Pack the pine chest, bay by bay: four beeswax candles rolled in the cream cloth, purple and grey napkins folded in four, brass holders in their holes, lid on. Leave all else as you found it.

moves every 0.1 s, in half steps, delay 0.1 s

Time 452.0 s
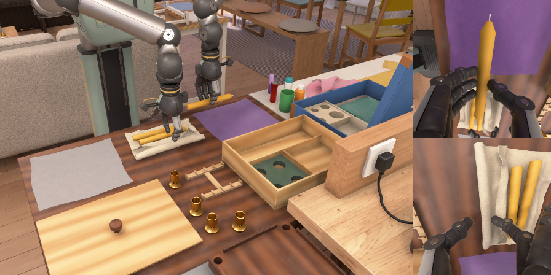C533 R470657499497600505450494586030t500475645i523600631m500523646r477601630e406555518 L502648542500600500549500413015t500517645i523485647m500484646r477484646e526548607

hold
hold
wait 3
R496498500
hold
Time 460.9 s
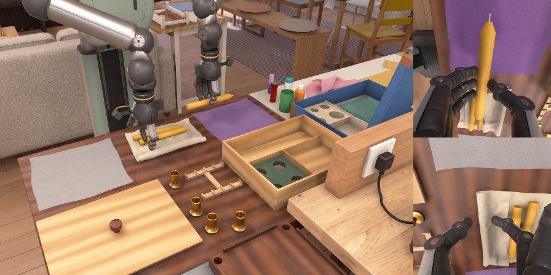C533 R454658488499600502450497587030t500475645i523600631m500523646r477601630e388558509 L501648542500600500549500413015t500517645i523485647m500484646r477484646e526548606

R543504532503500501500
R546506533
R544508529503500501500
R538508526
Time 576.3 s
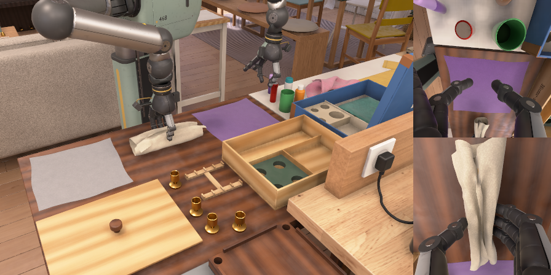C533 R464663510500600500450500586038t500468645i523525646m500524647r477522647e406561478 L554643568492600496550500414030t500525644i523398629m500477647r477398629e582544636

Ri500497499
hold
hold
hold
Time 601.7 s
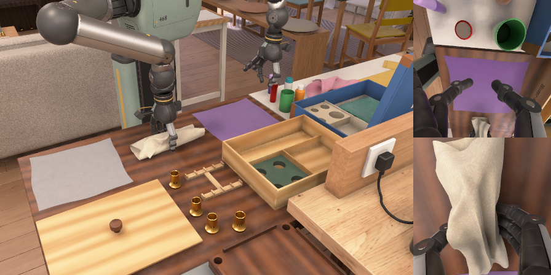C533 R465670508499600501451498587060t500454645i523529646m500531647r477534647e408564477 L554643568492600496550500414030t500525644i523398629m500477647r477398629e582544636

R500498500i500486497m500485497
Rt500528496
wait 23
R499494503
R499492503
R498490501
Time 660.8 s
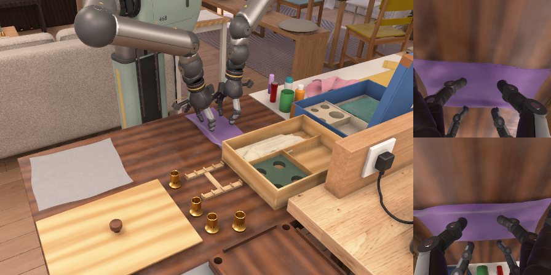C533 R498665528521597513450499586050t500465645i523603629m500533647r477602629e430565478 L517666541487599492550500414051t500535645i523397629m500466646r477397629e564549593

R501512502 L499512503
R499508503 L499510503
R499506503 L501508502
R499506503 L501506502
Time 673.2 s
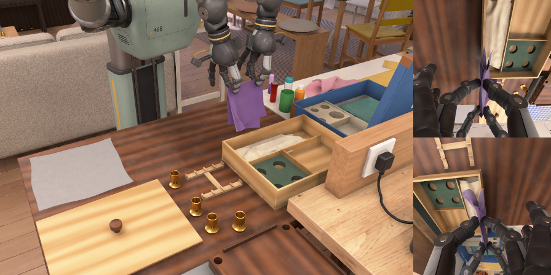C533 R517614493525597505454508588000t500488646i523578645m500505648r477578645e433533460 L536614505491599486546492412000t500509646i523420644m500491647r477420644e567520587

Ri500501499 Lt500487494
Rr500501499 Lt500491496i500502501m500513495r500502501
Li500500499m500512495r500501500
Ri500501500 Li500499499r500499499
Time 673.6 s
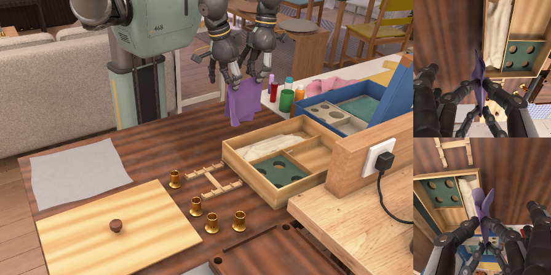C533 R517613496525597504454509588000t500488646i523579644m500505648r477580645e433533461 L537613508491598485546491412000t500509646i523422645m500491647r477422645e567520587

hold
Li500498499r500498499
hold
Lr500499500
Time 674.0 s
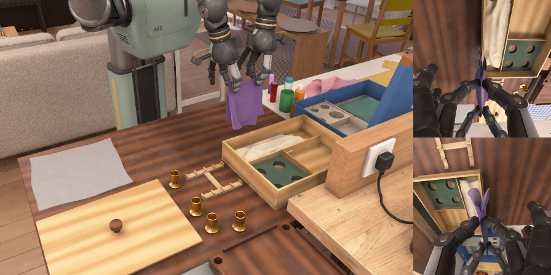C533 R517614494525597504454508588000t500488646i523580644m500505648r477580644e433533460 L536614506491598485546491412000t500509646i523421644m500491647r477421644e567520586

hold
hold
hold
hold
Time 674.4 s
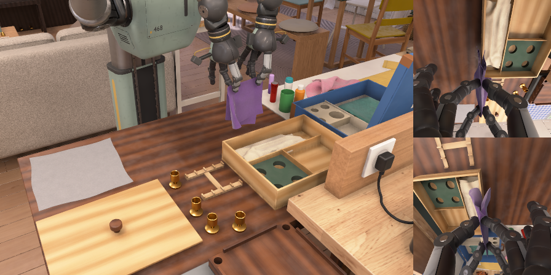C533 R517614495525597504454508588000t500488646i523580644m500505648r477580644e433533460 L536614507491598485546491412000t500509646i523420644m500491647r477420644e567520587

hold
hold
hold
hold
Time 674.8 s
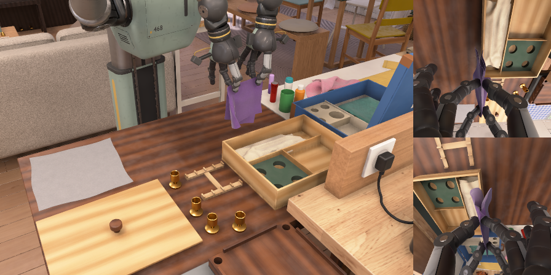C533 R517614495525597504454508588000t500488646i523580644m500505648r477580644e433533460 L536614507491598485546491412000t500509646i523420644m500491647r477420644e567520587

hold
hold
hold
hold
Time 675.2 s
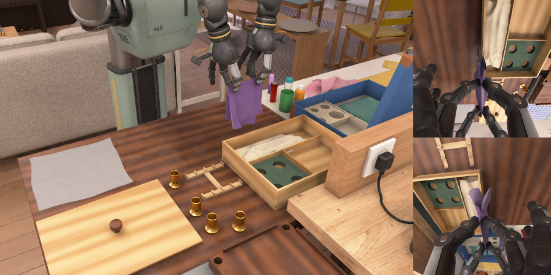C533 R517614495525597504454508588000t500488646i523580644m500505648r477580644e433533460 L536614507491598485546491412000t500509646i523420644m500491647r477420644e567520587

hold
hold
hold
hold
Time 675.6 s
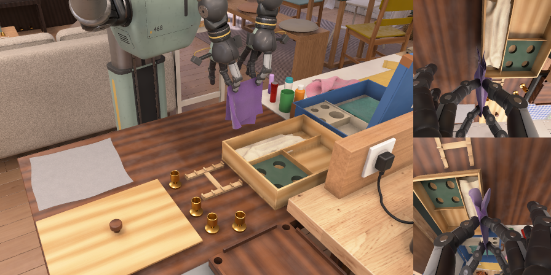C533 R517614495525597504454508588000t500488646i523580644m500505648r477580644e433533460 L536614507491598485546491412000t500509646i523420644m500491647r477420644e567520587

hold
hold
hold
hold
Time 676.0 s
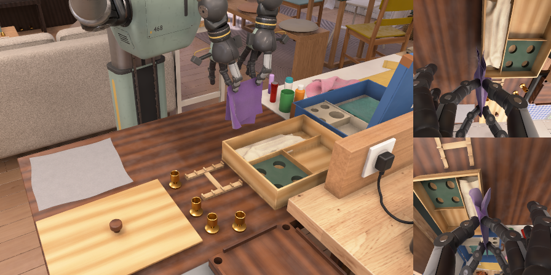C533 R517614495525597504454508588000t500488646i523580644m500505648r477580644e433533460 L536614507491598485546491412000t500509646i523420644m500491647r477420644e567520587

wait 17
R501498502 L501498502
R504498500 L504498500
R509498500497500499500 L511500499498500501500
R515500499 L515500499
R521498496497500499500 L521498498497500499500
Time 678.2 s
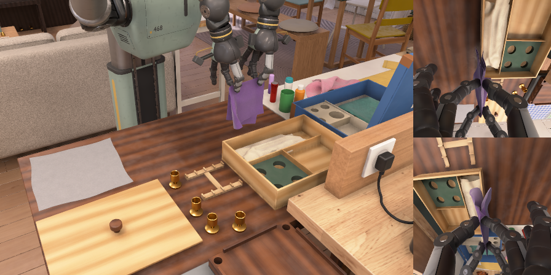C533 R519613494525597503454509588000t500488646i523580644m500505648r477580644e434533461 L538614506490598485546491412000t500509646i523420644m500491647r477420644e567520587

R527498495496500497500 L525498496496500497500
R530498494496500497500 L530498494496500497500
R534498492496500497500 L535498494496500497500
R541498493496500497500 L540498491496500497500
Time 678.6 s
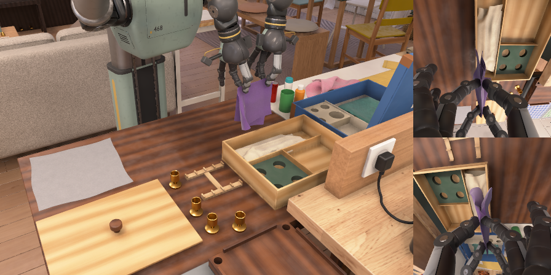C533 R525613493527596501454512588000t500488646i523580644m500505648r477580644e439533462 L544614505491598482546488412000t500509646i523420644m500491647r477420644e568521588

R543498492495500498500 L545498491495500498500
R545498491495500498500 L545498491495500498500
R546498493495500496500 L546498493494498496500
R545498491495500496500t500509496m500487494 L545498491
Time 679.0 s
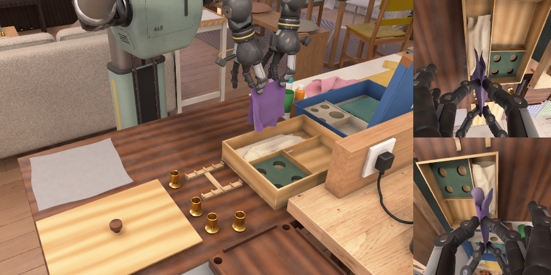C533 R535613490528596498454515588000t500488646i523580644m500505648r477580644e446533465 L554614502493598479546485413000t500509646i523420644m500491647r477420644e570523590

R544496489494500496500m500488494 L544498489496500497500
R544498489494500496500 L546498488495500496500e502502499
R545498491 L545498491494500496500e502502499
R542498490496500497500 L543496492494500496500
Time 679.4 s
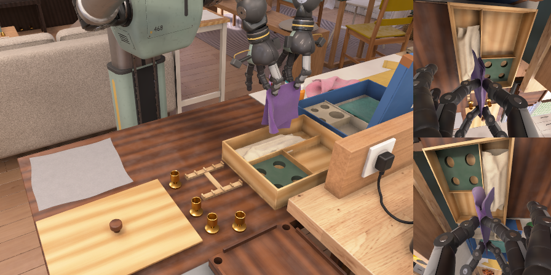C533 R544613488530595495454519587000t500488646i523580644m500505648r477580644e454533469 L564614500495597476546481413000t500509646i523420644m500491647r477420644e571524591

R544498489494500496500 L544498489
R541500488494500496500 L541500488495500496500
R537502485494500496500e529502521 L537502485494498496500e510520493
R537502484494500496500 L537502484494498496500e514528493
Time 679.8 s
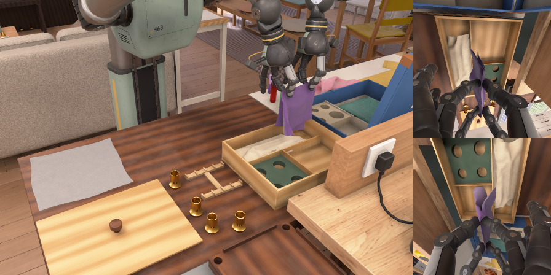C533 R555614485531595492454523586000t500488646i523580644m500505648r477580644e461534473 L575614497497596472545477414000t500509646i523420644m500491647r477420644e572525591

R537500484494500496500 L537502484494500496500e511524490
R531502482494500496500 L533502481494500496500
R529504481493500495500 L530506480494500496500
R527506477493500495500 L527506477493500495500
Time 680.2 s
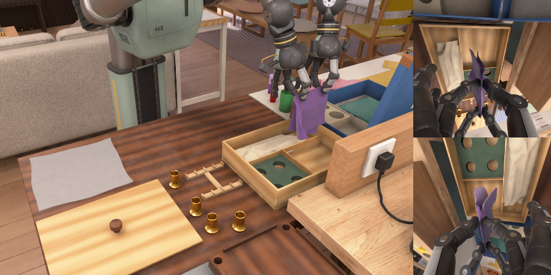C533 R563614481533593487455528585000t500488646i523580644m500505648r477580644e467534477 L583615493499595468545472415000t500509646i523420644m500491647r477420644e574529590

R527506477493500495500 L525506478493500495500
R527506477493500495500 L527506477493500495500
R525506478494500496500 L527506477492500497500
R525508478494500496500 L525508478492500497500
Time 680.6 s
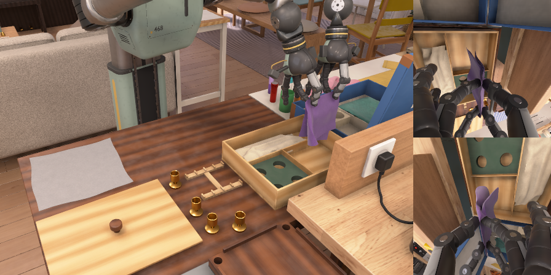C533 R570616476536592483456533583000t500488646i523580644m500505648r477580644e471537479 L589617488502593463544466417000t500509646i523420644m500491647r477420644e575532588

R525508478493500495500 L523508479494500496500
R521508480493500495500 L521510480495500496500
R516510483 L516512483494500496500
R513514486496500497500 L515514486
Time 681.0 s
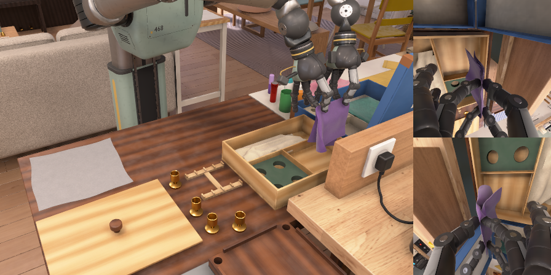C533 R576618471539590479457538582000t500488646i523580644m500505648r477580644e474539482 L595619483504591460543462418000t500509646i523420644m500491647r477420644e576535586

R512516489496500497500 L514514488496498497500
R510518488496500497500 L508518489e505526484
R506520490 L504520491497500499500e507530487
R504522494 L504522494e504526487
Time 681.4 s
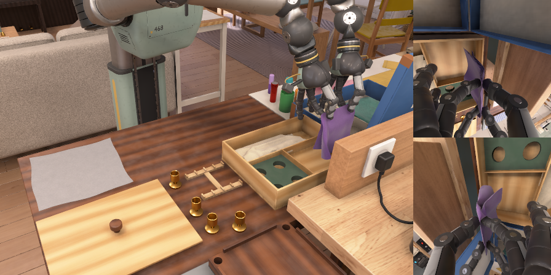C533 R579623468540589477457541581000t500488646i523580644m500505648r477580644e477542483 L598623480505590458543460419000t500509646i523420644m500491647r477420644e577539584

R500522496 L502522495e502520486
R498520496 L500520496e501518484
R498518496 L499518498
R500516496 L499516498
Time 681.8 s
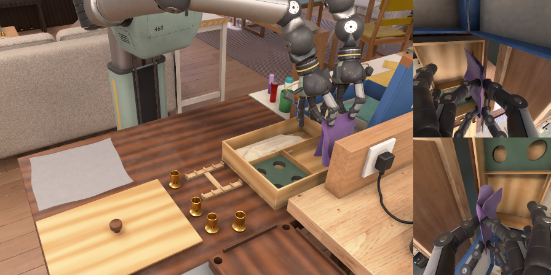C533 R580628467540589477457541581000t500488646i523580644m500505648r477580644e478546483 L599629479505590457543459420000t500509646i523420644m500491647r477420644e578543582

R500514496 L499514498
R499512498 L498512496
R497508499 L498508496
R496504500 L497504499
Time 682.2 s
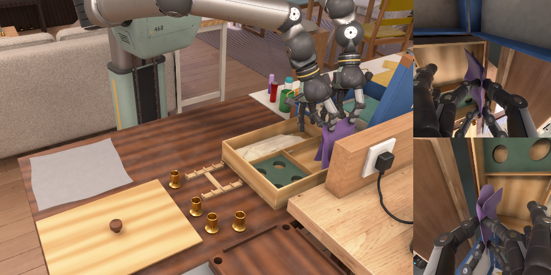C533 R581631466540589476457541581000t500488646i523580644m500505648r477580644e479548483 L600632478505590457543459420000t500509646i523420644m500491647r477420644e578545581

R496500500
hold
L498498501
hold
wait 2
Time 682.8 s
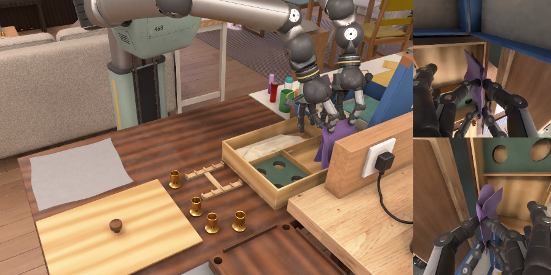C533 R580632466540589476457541581000t500488646i523580644m500505648r477580644e479549482 L600633478505590457543459420000t500509646i523420644m500491647r477420644e578546581

hold
R496498500 L496498500
L493496499
R495498498
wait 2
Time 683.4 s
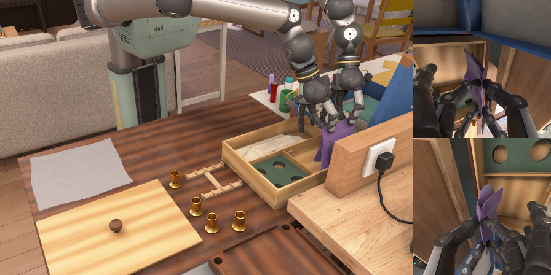C533 R580632466540589476457541581000t500488646i523580644m500505648r477580644e479549482 L599632478505590457543459420000t500509646i523420644m500491647r477420644e578546581

hold
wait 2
R497498499 L497500499
R499500498 L498500496502500499500
R500502496 L501502493
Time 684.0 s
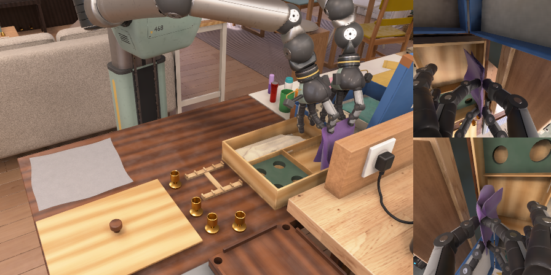C533 R580632466540589476457541581000t500488646i523580644m500505648r477580644e479549482 L599633478505590457543459420000t500509646i523420644m500491647r477420644e578546581

R502504490503500501500 L502504490503500501500
R503506487 L503506487
R504508487503500501500 L503508487503500501500
R503510487503500501500 L504510489503500501500
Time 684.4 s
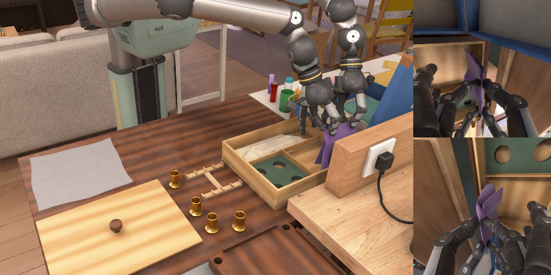C533 R581633464539589478457539581000t500488646i523580644m500505648r477580644e480550483 L600634476504591458543461419000t500509646i523420644m500491647r477420644e577547577

R500512491503500501500 L500510491503500501500
R496514497503500501500 L498512496503500501500
R495516503504500503500 L495514503503500501500
R494516505 L492516506504500503500
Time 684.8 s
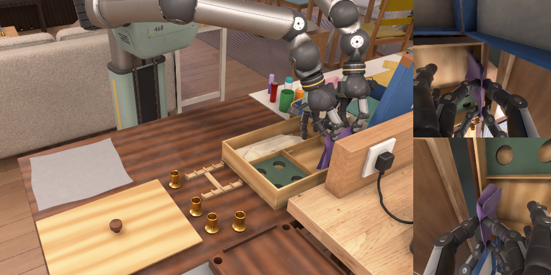C533 R582636462538590480456537582000t500488646i523580644m500505648r477580644e482553484 L601637474503592461544463418000t500509646i523420644m500491647r477420644e575549573

R491516509503500501500 L491518509504500503500
R489516510505500502500 L491518509503500501500
R488516508505500502500 L491514509503500501500
R488514511505500502500 L488512513505500502500
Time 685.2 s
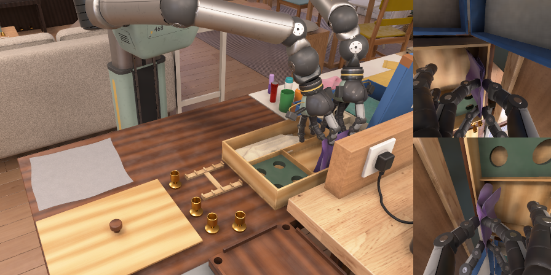C533 R581640463537591482456534583000t500488646i523580644m500505648r477580644e482555483 L600641475502593463544466417000t500509646i523420644m500491647r477420644e575551572

R487510514506500504500 L488510515508500503500
R488506515506500504500 L488506517509500504500
R487504518506500504500 L487504518507500505500
R485502519509500504500 L487502518509500504500
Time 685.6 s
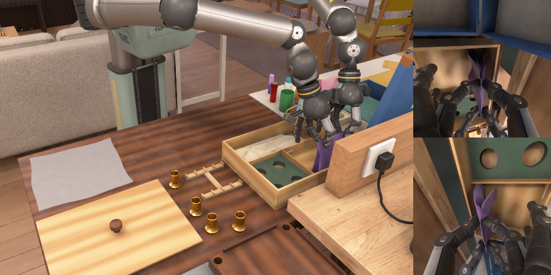C533 R579643466535593486455529584000t500488646i523580644m500505648r477580644e482556483 L598644478500595468545471415000t500509646i523420644m500491647r477420644e575551571

R485500519510500506500 L486500521509500504500
R484502517509500504500 L485500519509500504500
R485504519509500504500 L488502520509500504500
R485504519509500504500 L487502518509500504500e495514487
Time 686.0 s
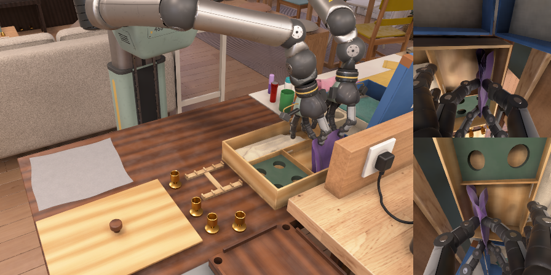C533 R577644470531595493454522586000t500488646i523580644m500505648r477580644e481557482 L596644482496596474546478414000t500509646i523420644m500491647r477420644e574551571

R487504518509500504500 L487504518509500504500
R487506518509500504500 L487506518509500504500
R488506517509500504500 L487504518509500504500
R489504514507500505500 L488504515508500503500
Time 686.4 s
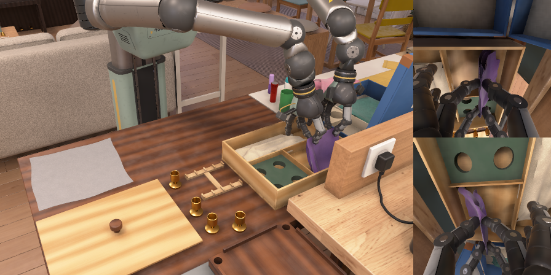C533 R574645474528596499454514587000t500488646i523580644m500505648r477580644e481558482 L593646486493598480547486413000t500509646i523420644m500491647r477420644e574552570

R490504512506500504500 L492504511505500502500
R491502509 L493502508504500503500
R493500504503500501500 L495500507
hold
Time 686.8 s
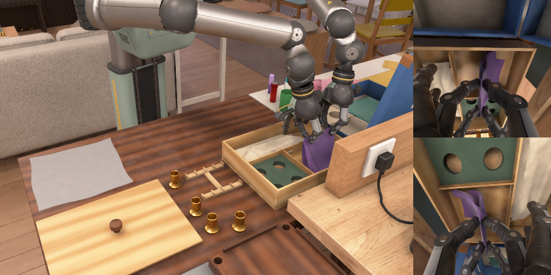C533 R573647477525597503453509588000t500488646i523580644m500505648r477580644e481558482 L592647489490598484547491412000t500509646i523420644m500491647r477420644e574552569

L496498502502500499500
R496498502
hold
L498498501
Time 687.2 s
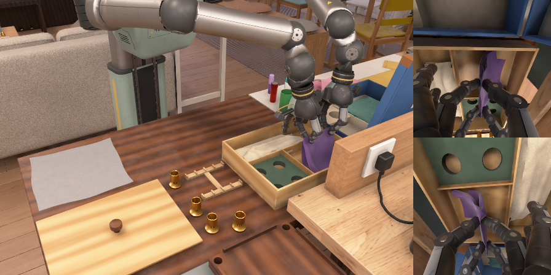C533 R573647477525597504453508588000t500488646i523580644m500505648r477580644e481559482 L592647489490598485547491412000t500509646i523420644m500491647r477420644e573552569

hold
R496500500
R497502499 L496502502
R497504499499500498500 L497506499
R498508501 L499508498497500499500
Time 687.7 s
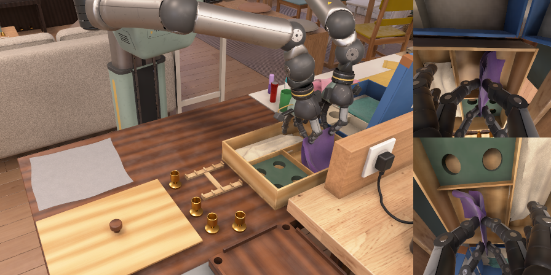C533 R573647477525597504453508588000t500488646i523580644m500505648r477580644e482559482 L592647489490598485547491412000t500509646i523420644m500491647r477420644e573552569

R497510499497500499500 L499510498
R497512499 L498512501
R499514498 L498514501497500499500
R499516498499500498500e509510509 L499516498
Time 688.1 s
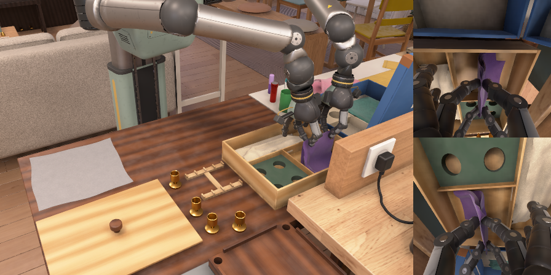C533 R573649476526597503453510588000t500488646i523580644m500505648r477580644e482560482 L592650488491598484547490412000t500509646i523420644m500491647r477420644e574554569

R499516498 L501516497
R499514498497500499500 L499512498499500498500
R499512498 L498512501
R497508499499500498500 L498508501497500499500
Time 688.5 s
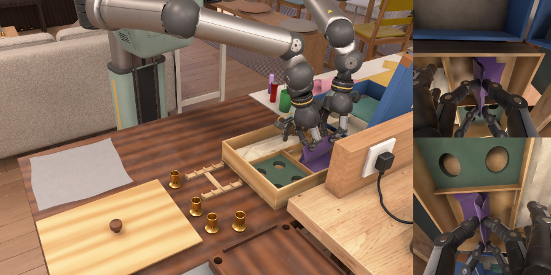C533 R574654476526597502453511588000t500488646i523580644m500505648r477580644e483562483 L593654488491598483547489412000t500509646i523420644m500491647r477420644e574556568

R497506499499500498500 L497506499
L497502499
hold
hold
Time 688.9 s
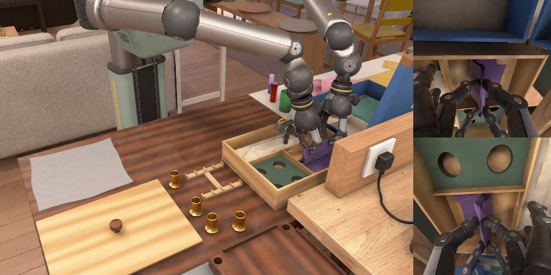C533 R574655475527596501453512588000t500488646i523580644m500505648r477580644e483563483 L593656487491598482547488412000t500509646i523420644m500491647r477420644e575557569

hold
R496496500 L498494501
R497492499499500498500 L500492500499500498500
R499486498497500499500 L499486498
R498482496497500499500 L498480496497500499500
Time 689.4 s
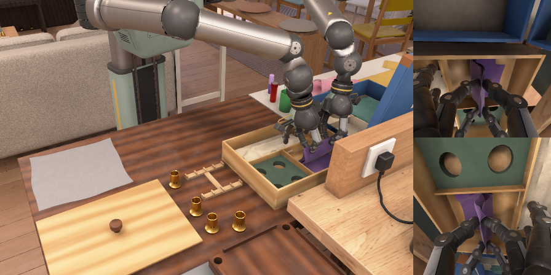C533 R574654475527596501453513588000t500488646i523580644m500505648r477580644e482562482 L593655487492598481547487412000t500509646i523420644m500491647r477420644e575557569

R500476496496500497500 L502476495496500497500
R501470493496500497500 L502474495496500497500
R503468492495500498500 L501470493495500498500
R504470491494500496500 L504468491494500496500
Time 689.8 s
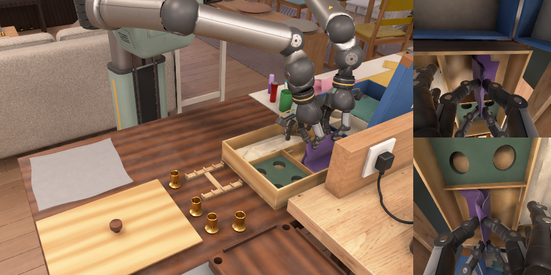C533 R575649473528596498454516587000t500488646i523580644m500505648r477580644e482560482 L594650486493598479546484413000t500509646i523420644m500491647r477420644e575554570

R505472488494500496500 L506470490494500496500
R504472487494500496500 L505472488494500496500
R504472487494500496500 L506472486494500496500
R506472486493500495500 L506474486493500495500
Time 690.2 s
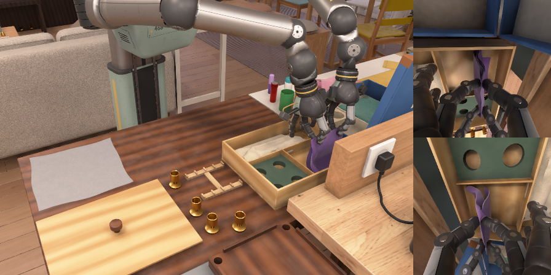C533 R577643471531595493454521586000t500488646i523580644m500505648r477580644e482556483 L596644483496597474546479414000t500509646i523420644m500491647r477420644e575552571

R506474486493500495500 L506474486491500496500
R506474486491500496500 L506474486492500497500
R507476483491500496500 L508476485494500496500
R505478484494500496500 L505478484493500495500
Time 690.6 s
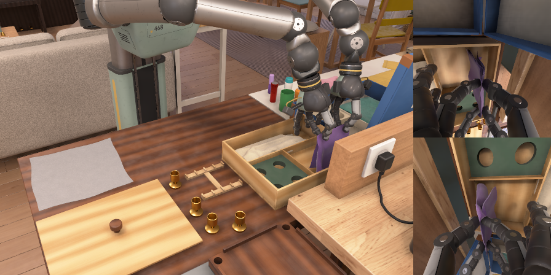C533 R579638467534593488455528585000t500488646i523580644m500505648r477580644e481553483 L598638479498595469545473415000t500509646i523420644m500491647r477420644e575550572

R505482484494500496500 L507482483493500495500
R507486483494500496500 L507486483494500496500
R509492482495500496500 L507492483495500498500
R507496483496500497500 L509496482495498498500
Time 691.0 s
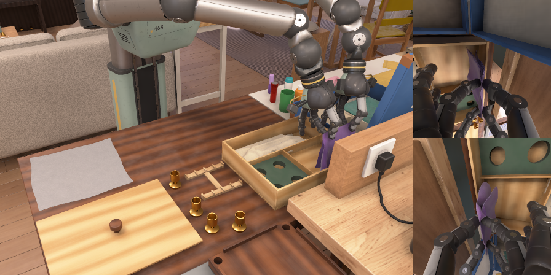C533 R581635463536592484455532583000t500488646i523580644m500505648r477580644e482552484 L600635475501593464544468416000t500509646i523420644m500491647r477420644e575549572

R507498483495500498500 L509496482496498497500
R507498483495500498500 L507498483496500497500
R503498485496500497500 L504500487496500497500
R504502489 L502504490
